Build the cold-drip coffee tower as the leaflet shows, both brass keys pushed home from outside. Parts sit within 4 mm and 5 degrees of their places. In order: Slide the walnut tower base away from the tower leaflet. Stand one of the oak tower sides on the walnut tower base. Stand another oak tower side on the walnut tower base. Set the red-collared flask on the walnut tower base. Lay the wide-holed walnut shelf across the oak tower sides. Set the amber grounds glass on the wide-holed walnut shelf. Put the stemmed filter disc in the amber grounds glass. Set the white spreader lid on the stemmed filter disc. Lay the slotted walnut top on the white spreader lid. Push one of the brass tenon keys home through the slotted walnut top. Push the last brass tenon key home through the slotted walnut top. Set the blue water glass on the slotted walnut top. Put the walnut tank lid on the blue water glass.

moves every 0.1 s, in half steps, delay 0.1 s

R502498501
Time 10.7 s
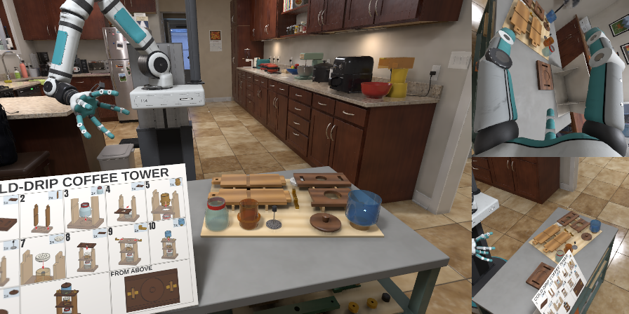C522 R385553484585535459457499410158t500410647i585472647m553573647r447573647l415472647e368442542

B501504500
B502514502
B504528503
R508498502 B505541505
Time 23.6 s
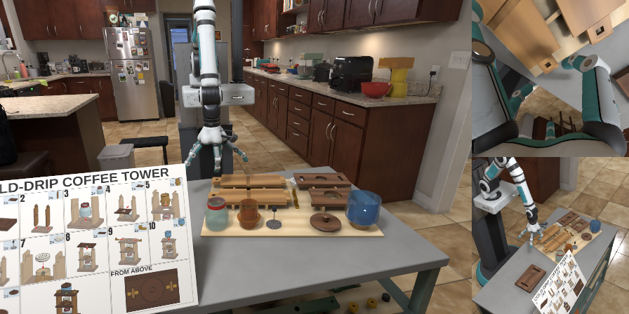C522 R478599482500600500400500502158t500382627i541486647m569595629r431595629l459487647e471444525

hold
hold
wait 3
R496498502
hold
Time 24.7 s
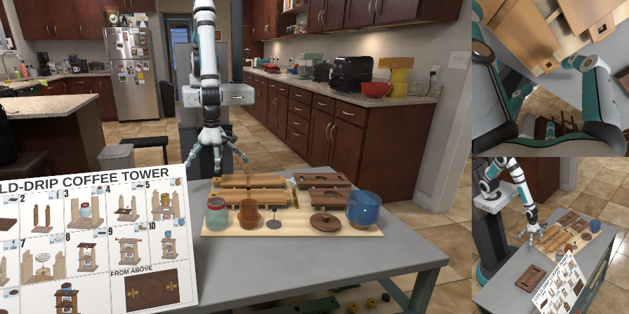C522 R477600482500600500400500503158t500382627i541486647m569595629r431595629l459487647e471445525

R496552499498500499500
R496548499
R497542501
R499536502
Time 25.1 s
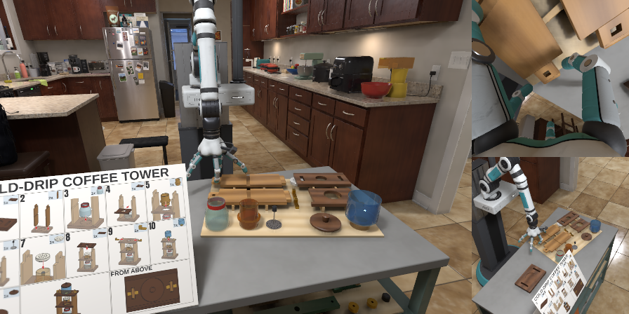C522 R477611482500600500400500503158t500382627i541486647m569595629r431595629l459487647e472452517

R499522502
hold
hold
hold
Ri494502502l506502502
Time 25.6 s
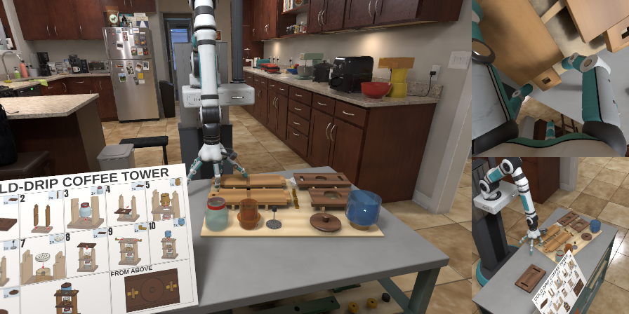C522 R477615482500600499400500503158t500382627i541486647m569595629r431595629l459487647e472455513

hold
Ri494502502l506502502
Ri492503500l508502500
Ri491503499l509503499
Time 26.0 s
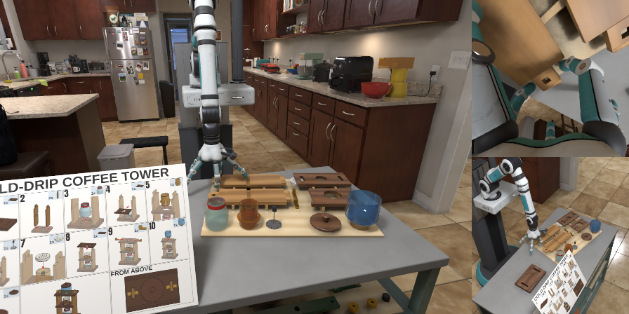C522 R477615482500600499400500503158t500382627i535488649m569595629r431595629l465489649e472455513

Ri490503498l509503498
Ri490503498l509503498
Rl507502499
Ri491503497l509502498
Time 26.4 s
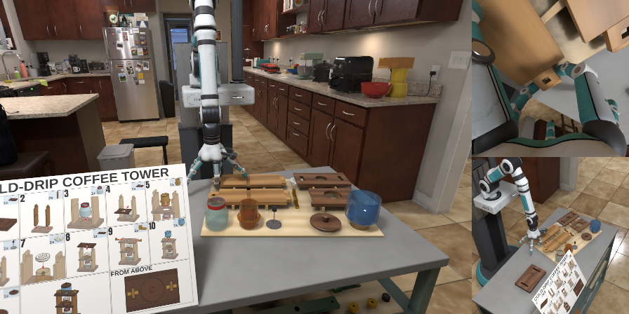C522 R477615482500600499400500503158t500382627i526492648m569595629r431595629l473492648e472455513

Ri488504496l510502498
Ri487504494l512502496
Rl514502494
R499494502i487502494l514501494
R497472501i486501494l514500494
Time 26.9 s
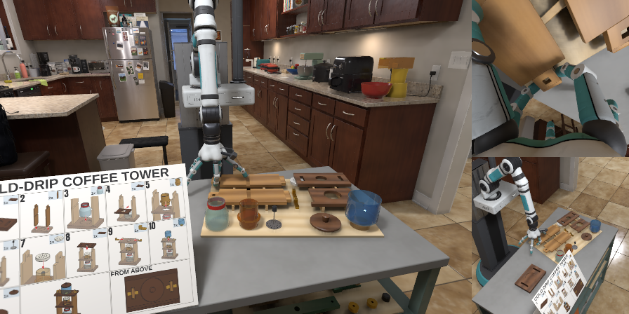C522 R477615482500600500400500503158t500382627i525493648m569595629r431595629l474493649e472455513

R497444501
R506418502
R515402503
R528396502
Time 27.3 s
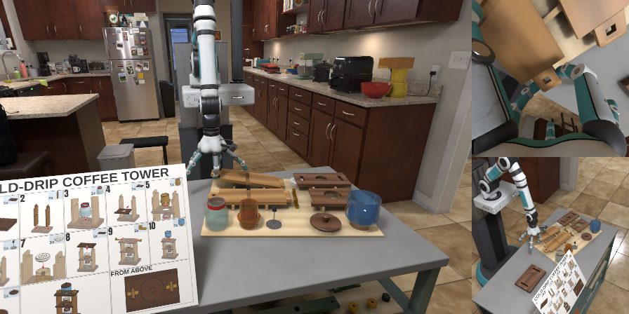C522 R477605482500600499400500503158t500382627i525493648m569595629r431595629l474492648e472448521

R536398500
R546404500
R556410499
R566416499
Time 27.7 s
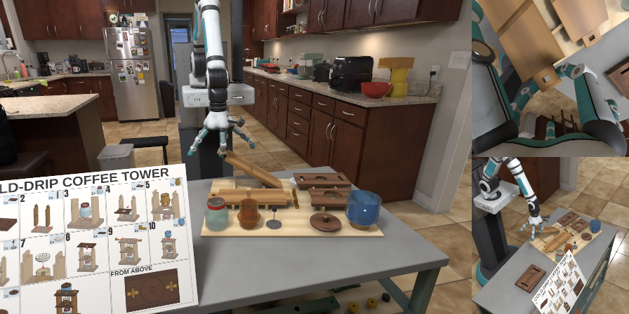C522 R485583482500600499400500503158t500382627i525493648m569595629r431595629l474492648e473436538

R573424499
R582432500501498498500
R588440499
R592450499501500498500
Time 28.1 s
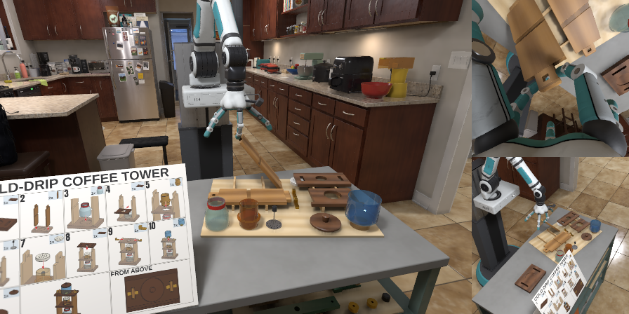C522 R501567481500600499400500502158t500382627i525493648m569595629r431595629l474492648e475432549

R594458500
R592468499
R585476499
R573484499
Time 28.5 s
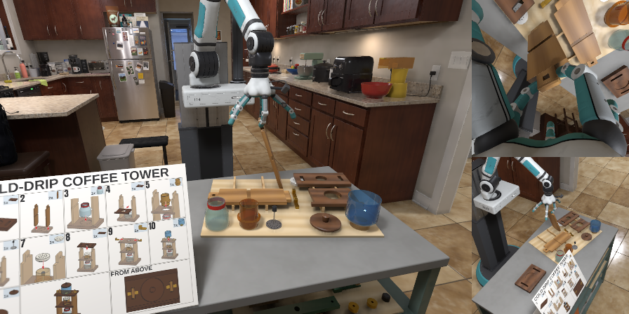C522 R521558481500600499400500502158t500382627i525494648m569595629r431595629l475492648e480432550

R559490499
R533494501
hold
hold
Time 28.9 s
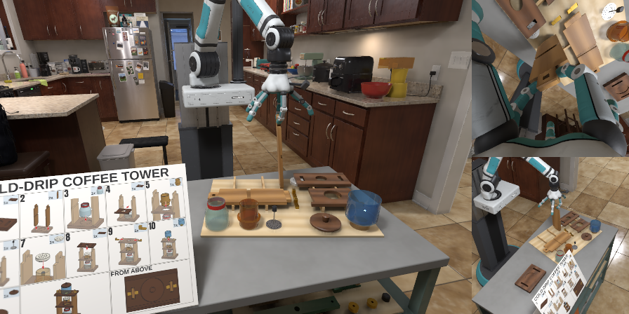C522 R534556481500600500400500502158t500382627i525494648m569595629r431595629l475492648e485434548

hold
R499488502
R499478502
R497480501
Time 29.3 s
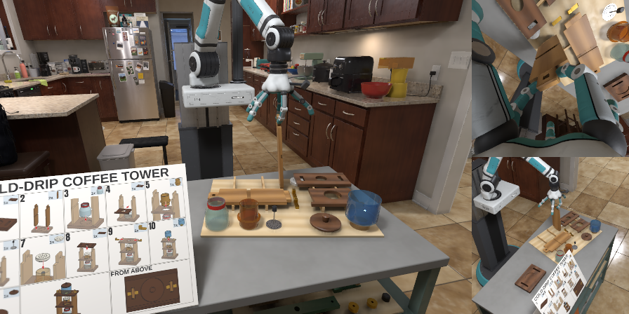C522 R534555481500600500400500502158t500382627i525494648m569595629r431595629l474492648e485434549

R496490502
hold
hold
R496486502
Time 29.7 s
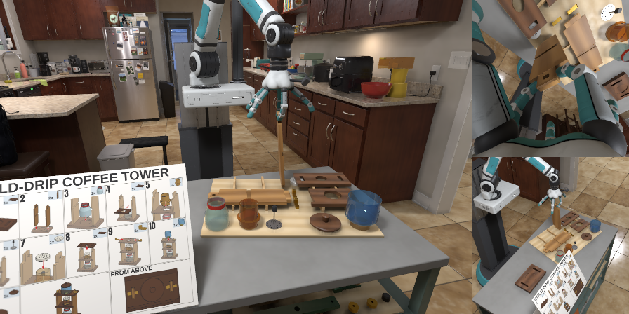C522 R534553481500600500400500502158t500382627i525494648m569595629r431595629l474492648e485433550

R494474501
R488464499
R485458497
R476452493
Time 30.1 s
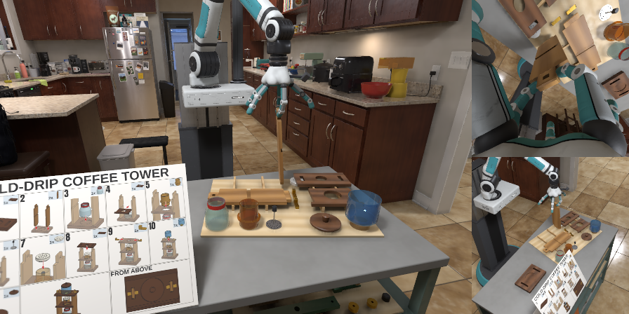C522 R534549481500600500400500502158t500382627i525494648m569595629r431595629l474492648e483432551

R463452487500498500500
R446456480
R432462476500496500500
R416474470
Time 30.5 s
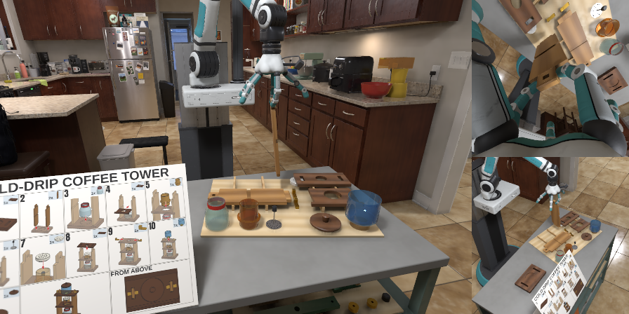C522 R526540478500600500400500501158t500382627i525494648m569595629r431595629l474492648e478430555

R404486467500496500500
R398494462500496500500
R394500460499494502500
R391502461499492502500
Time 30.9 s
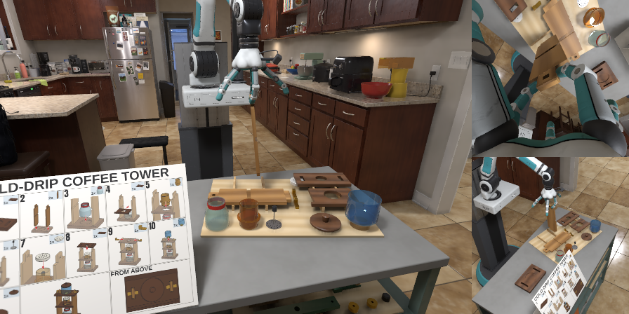C522 R507536470501600500400501498158t500382627i525494648m569595629r431595629l474492648e473429556

R391502461499492502500
R390502460500490500500
R391502461500488500500
R391502461499488502500
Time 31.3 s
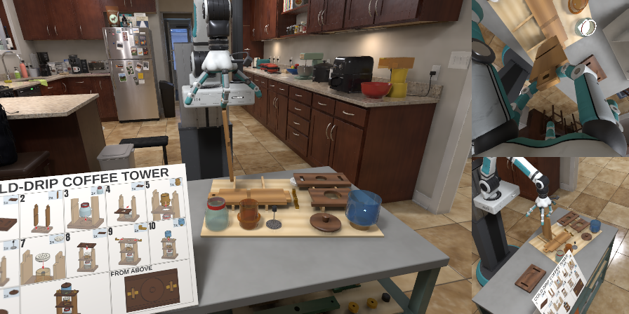C522 R485537461501600500400501492158t500382627i525494648m569595629r431595629l474492648e468430552

R391502461499490502500
R391502461499490502500
R391502461499492502500
R391502461499494502500
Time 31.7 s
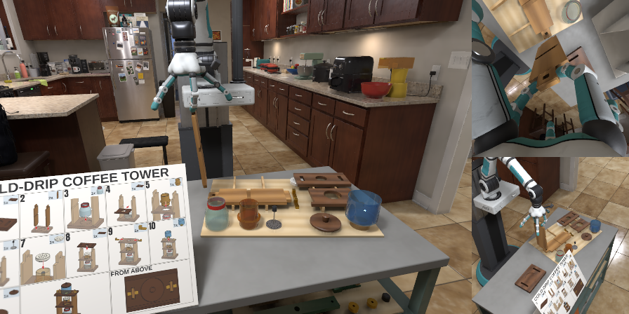C522 R462539452501600500401501484158t500382627i525494648m569595629r431595629l474492648e463433545

R393504462500496500500
R394504460
R394502460499498502500
R391502461499496502500
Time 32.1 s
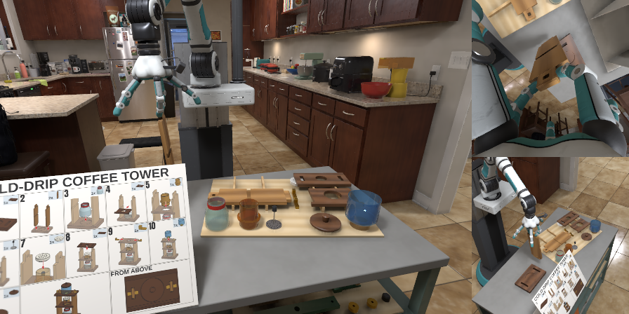C522 R439540443501600500402501480158t500382627i525494648m569595629r431595629l474492648e455437536

R393504462
R394506460499498502500
R396506461499498502500
R399510463
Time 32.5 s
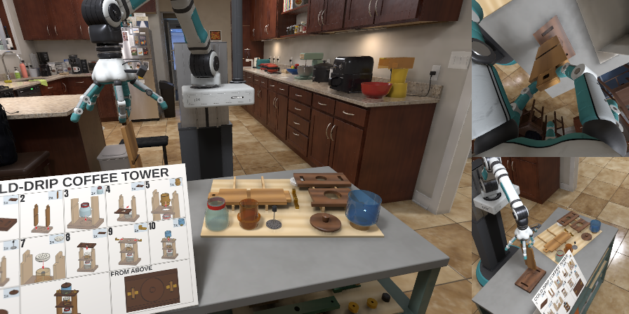C522 R416541434501600500402501478158t500382627i525494648m569595629r431595629l474492648e446445526

R407514466499498502500
R421518471
R435520475499498502500
R451520484
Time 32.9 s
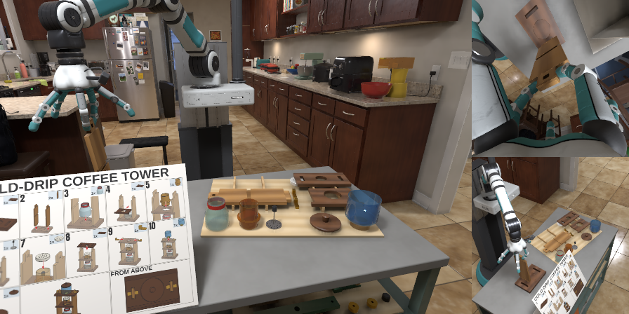C522 R396544426500600500403501477158t500382627i525494648m569595629r431595629l474492648e436457517

R466520489
R480514494
R491510499498498499500
R499504502
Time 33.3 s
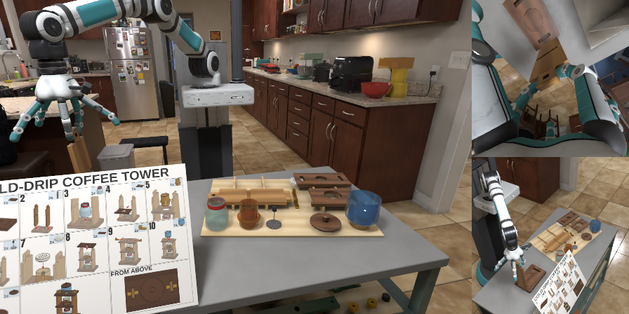C522 R388549423500600500403500476158t500382627i525494648m569595629r431595629l474492648e431465513

hold
hold
hold
hold
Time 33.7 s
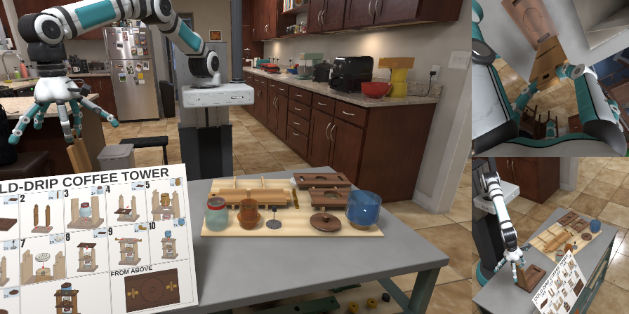C522 R387550423501600500403501475158t500382627i525494648m569595629r431595629l474492648e431465513

R503496502
R505496503
hold
hold
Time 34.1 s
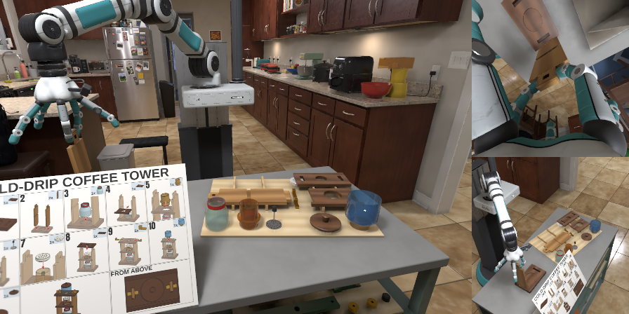C522 R388550423501600500403501475158t500382627i525494648m569595629r431595629l474492648e431465513

hold
hold
hold
hold
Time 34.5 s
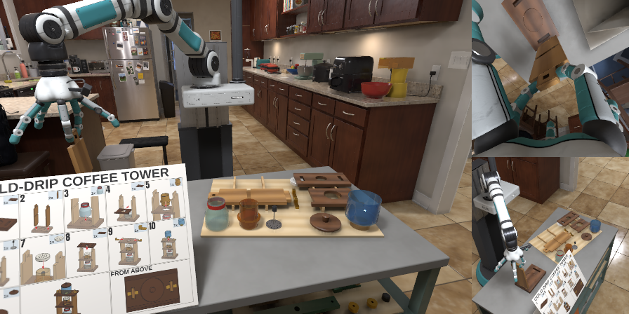C522 R388550423501600500403501475158t500382627i525494648m569595629r431595629l474492648e431465513

R504496505
R507496504
R510496507
R512496508502502501500
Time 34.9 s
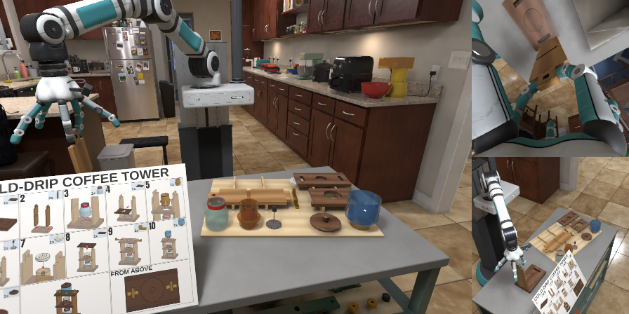C522 R388550423501600500403501475158t500382627i525494648m569595629r431595629l474492648e431464513

R515496510
R516498508
R516496508
R513496509
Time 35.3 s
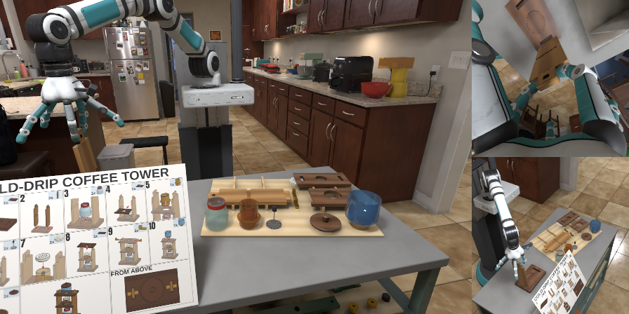C522 R391550424500600501403500476158t500382627i525494648m569595629r431595629l474492648e433462514

R510496507
R508496506502502501500
hold
R503496502500500500500
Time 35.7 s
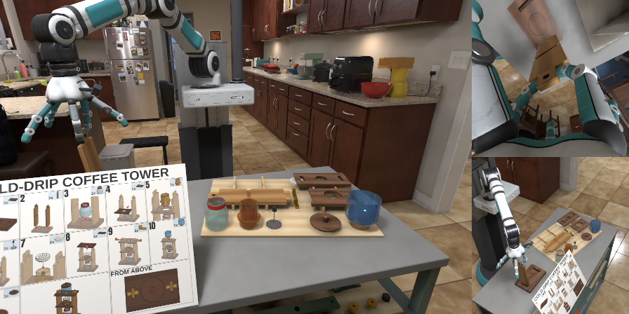C522 R393550426500600501403500477158t500382627i525494648m569595629r431595629l474492648e434461515

hold
R501498503
R501500503
R501504503
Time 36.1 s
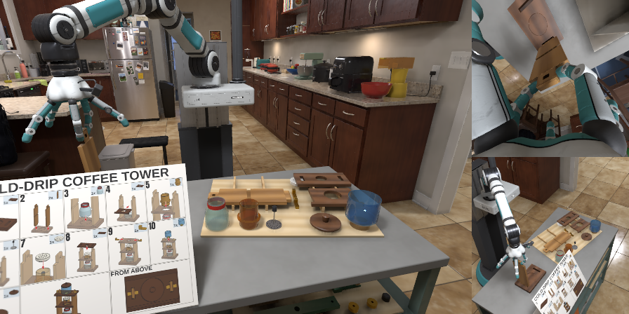C522 R393550425500600501403500477158t500382627i525494648m569595629r431595629l474492648e434461515

R501508503
R501510503
R501506503
hold
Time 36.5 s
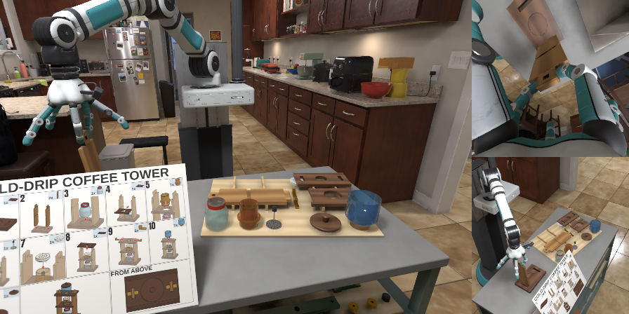C522 R393552425500600501403500477158t500382627i525494648m569595629r431595629l474492648e434461514

hold
R509504504
R516502506
R513492506
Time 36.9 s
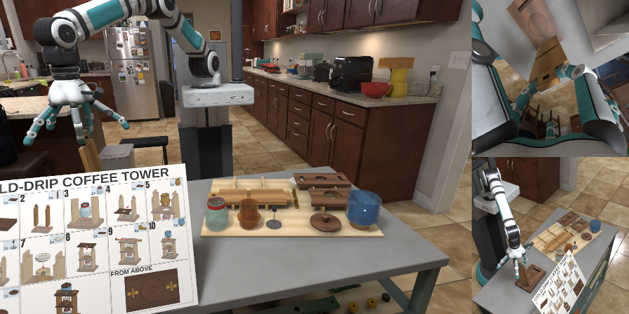C522 R394552426500600501403500477158t500382627i525494648m569595629r431595629l474492648e434461514

R507482504
R502482504
hold
R501496503
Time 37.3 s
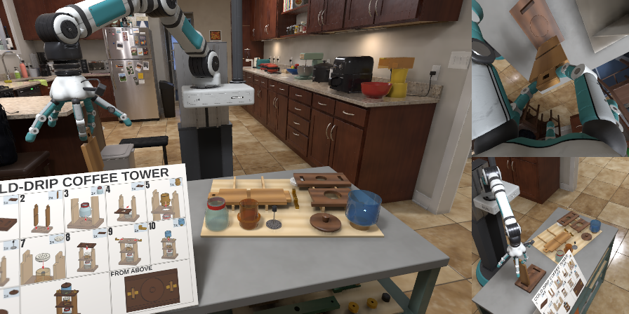C522 R395550426500600501403500477158t500382627i525494648m569595629r431595629l474492648e435459515

hold
hold
hold
R498496503
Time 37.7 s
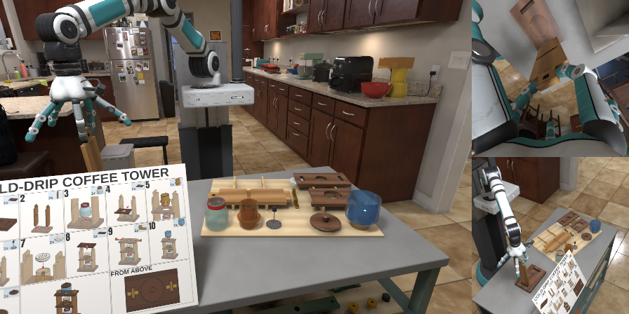C522 R395550426500600501403500477158t500382627i525494648m569595629r431595629l474492648e435460515

R493496503
R490498501
R486498500
R484496499498498499500
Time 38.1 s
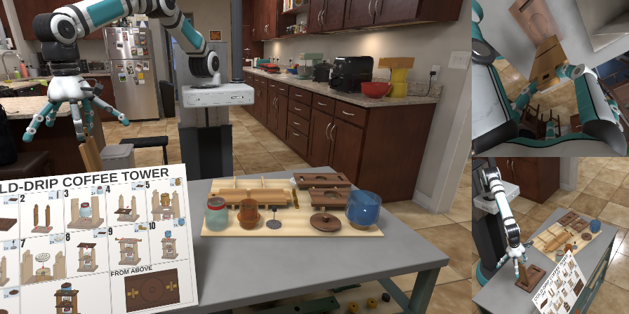C522 R393550426500600501403500477158t500382627i525494648m569595629r431595629l474492648e434460515

R484494499
R486496500
R487498501
R492498502
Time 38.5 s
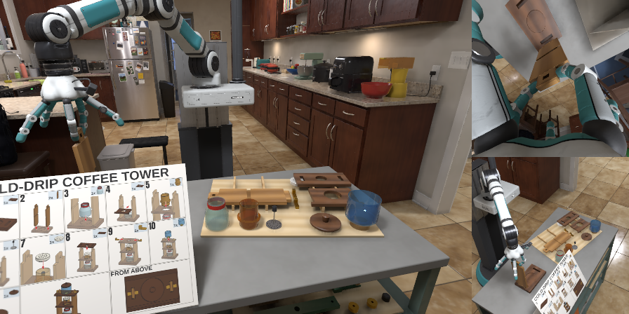C522 R390550425500600500403500476158t500382627i525494648m569595629r431595629l474492648e432462514

hold
hold
hold
hold
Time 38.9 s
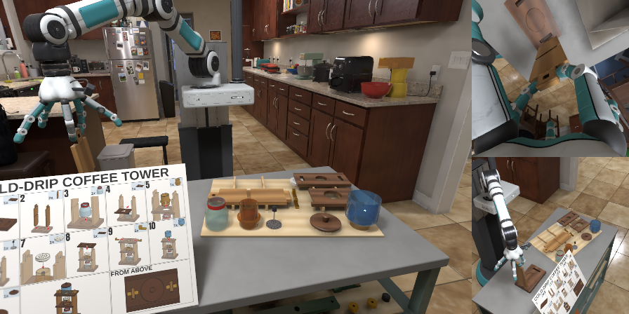C522 R389550425500600500403500476158t500382627i525494648m569595629r431595629l474492648e432463514

hold
hold
R503496502
R506496502
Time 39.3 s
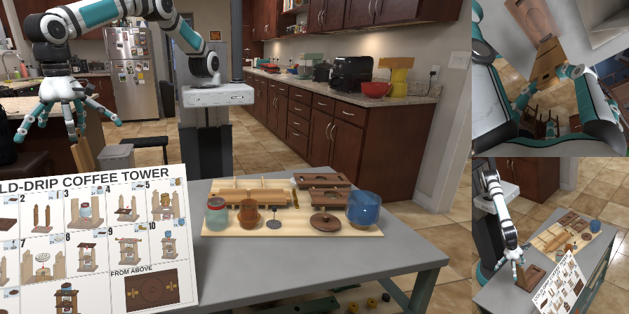C522 R389550425500600500403500476158t500382627i525494648m569595629r431595629l474492648e432463514

R509496504
R512498503
R514498505
R514498505
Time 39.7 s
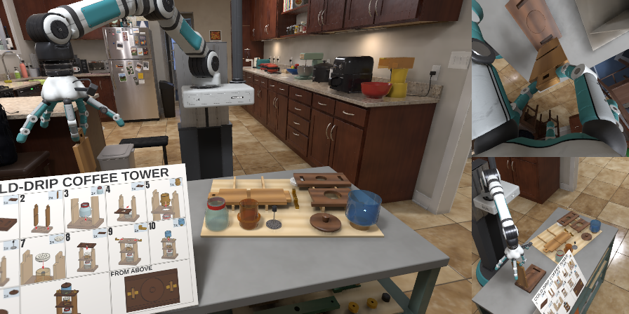C522 R391550425500600500403500476158t500382627i525494648m569595629r431595629l474492648e433462514

R514496505
R514496505
R512496503
R508496503
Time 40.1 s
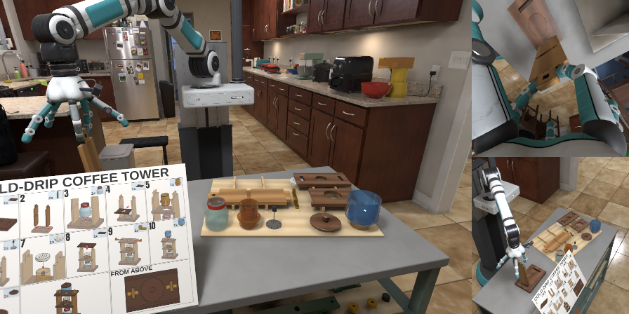C522 R393550425500600500403500476158t500382627i525494648m569595629r431595629l474492648e434461515

hold
hold
hold
hold
